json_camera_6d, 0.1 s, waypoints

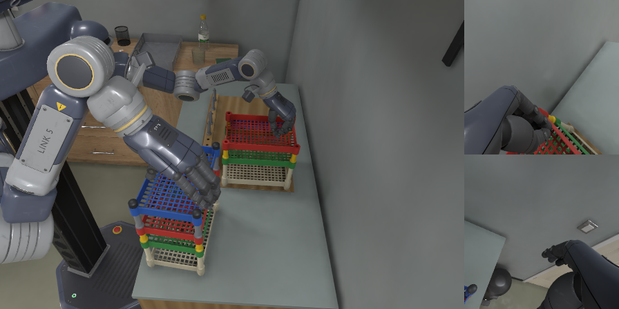R -86 49 541, -4 71 71, 95 24 -18, 96, tips 15 -12 123, 21 106 124, 4 106 125, -13 107 122, -28 104 102. L 147 -68 1012, -5 70 71, -92 -31 24, 0, tips 14 -42 124, 21 -50 126, 4 -49 125, -12 -51 121, -28 -53 109. Base. Camera 945, 4 -71 -71
{"right": {"position": [-0.086, 0.049, 0.541], "rotation": [0.299, -0.668, 0.682, 0.953, 0.239, -0.184], "gripper": 0.096, "thumb": [0.015, -0.012, 0.123], "index": [0.021, 0.106, 0.124], "middle": [0.004, 0.106, 0.125], "ring": [-0.013, 0.107, 0.122], "little": [-0.028, 0.104, 0.102]}, "left": {"position": [0.147, -0.068, 1.012], "rotation": [-0.390, 0.641, -0.661, -0.919, -0.311, 0.241], "gripper": 0.000, "thumb": [0.014, -0.042, 0.124], "index": [0.021, -0.050, 0.126], "middle": [0.004, -0.049, 0.125], "ring": [-0.012, -0.051, 0.121], "little": [-0.028, -0.053, 0.109]}, "base": [0.000, 0.000, 0.000]}

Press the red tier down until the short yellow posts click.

{"right": {"position": [-0.086, 0.049, 0.540], "rotation": [0.299, -0.668, 0.681, 0.953, 0.239, -0.185], "gripper": 0.096, "thumb": [0.015, -0.012, 0.123], "index": [0.021, 0.106, 0.124], "middle": [0.004, 0.106, 0.125], "ring": [-0.013, 0.107, 0.122], "little": [-0.028, 0.104, 0.102]}, "left": {"position": [0.203, -0.054, 1.017], "rotation": [-0.388, 0.645, -0.658, -0.921, -0.294, 0.255], "gripper": 0.000, "thumb": [0.015, -0.044, 0.123], "index": [0.021, -0.049, 0.125], "middle": [0.004, -0.049, 0.125], "ring": [-0.012, -0.052, 0.121], "little": [-0.028, -0.053, 0.109]}, "base": [0.000, 0.000, 0.000]}
